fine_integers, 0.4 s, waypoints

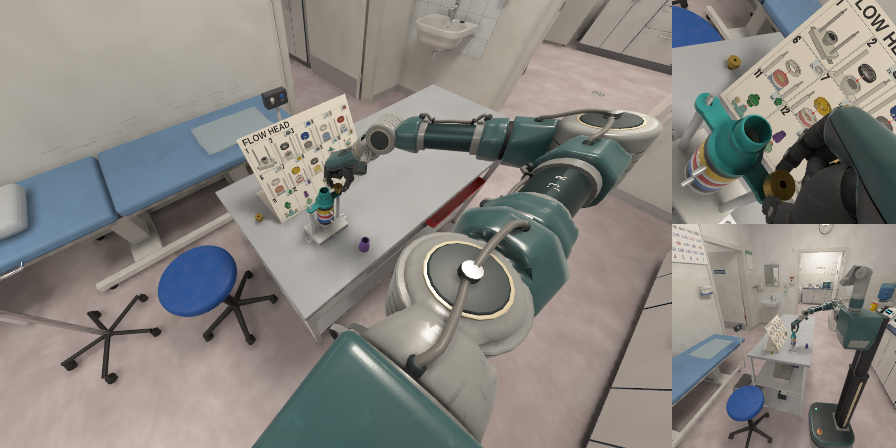R 400 -419 1026, 0 1 -100, 96 28 0, 9, tips 15 31 124, 15 65 125, 6 44 67, -10 40 59, -21 39 54. Base. Head -49 55. Camera 99 -60 1512, 37 -43 -82, -76 -65 0
40005,-41862,102574,-18837,-25036,-158,873,1500,3052,12371,1546,6481,12519,648,4369,6741,-964,3974,5934,-2117,3934,5354,0,0,0,-8587,9662

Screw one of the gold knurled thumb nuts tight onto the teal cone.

40045,-41902,102611,-22683,-21696,-57,0,1709,4820,11806,1839,4486,11846,650,4370,6377,-968,4078,5706,-2110,4026,5214,-9,-4,-1,-8580,9662
